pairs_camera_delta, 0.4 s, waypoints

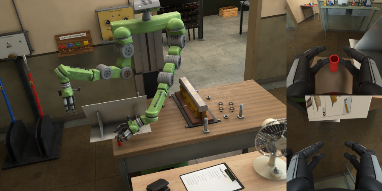R -472 89 1748, 15 95 29, 15 27 -95, 54, tips 18 -35 147, 18 35 147, -18 35 147, -18 -35 147. L -162 257 1694, -85 52 5, -22 -45 87, 44, tips 19 30 146, 18 -30 146, -18 -18 144, -18 19 145. Base. Camera 1099, -12 -87 -48

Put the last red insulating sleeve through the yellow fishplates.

R: position x=-3 y=-4 z=-5 grip=-1 thumb thumb_x=+0 thumb_y=+0 thumb_z=+0 index index_x=+0 index_y=+0 index_z=+0 middle middle_x=+0 middle_y=+0 middle_z=+0 ring ring_x=+0 ring_y=+0 ring_z=+0 | L: position x=-6 y=-66 z=-39 rotation rx=-12.5 ry=+8.1 rz=+4.5 grip=-1 thumb thumb_x=+0 thumb_y=+0 thumb_z=+1 index index_x=+0 index_y=+0 index_z=+0 middle middle_x=+0 middle_y=+17 middle_z=-7 ring ring_x=+0 ring_y=-19 ring_z=-8 | base forward=+0 left=+0 turn_left=+0.0
